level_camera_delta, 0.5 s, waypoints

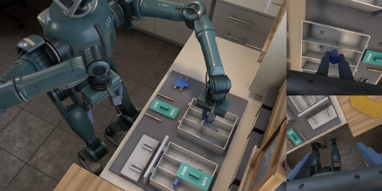R -115 765 512, 0 100 0, -68 0 -73, 110. L 256 980 607, 0 100 0, -87 0 49, 21. Base. Camera 1108, 0 81 59, 100 0 0

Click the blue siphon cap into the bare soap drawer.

R500500499 L556524496499501499479 B500500500
